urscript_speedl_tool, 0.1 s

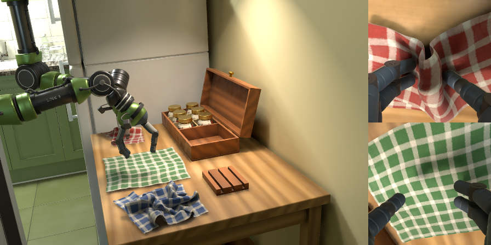R -169 444 1047, 8 100 0, -100 8 -3, 63, tips 0 -41 145, 12 39 147, -12 39 147. L -277 505 1369, 1 100 -1, -28 2 96, 35, tips 0 26 145, 12 -25 146, -12 -26 146. Base. Camera 522, -2 33 94, 100 7 0

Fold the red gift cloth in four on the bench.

speedl(in_tool([0.000, 0.000, 0.000, 0.00, 0.00, 0.00]), a=5) # right
rq_move(127) # right
set_thumb([0.000, 0.000, 0.000]) # right
set_index([0.000, 0.000, 0.000]) # right
set_middle([0.000, 0.000, 0.000]) # right
speedl(in_tool([0.000, 0.000, 0.000, 0.00, 0.00, 0.00]), a=5) # left
rq_move(192) # left
set_thumb([0.000, -0.055, -0.016]) # left
set_index([0.000, 0.043, -0.012]) # left
set_middle([0.000, 0.043, -0.012]) # left
set_base([0.000, 0.000, 0.00])
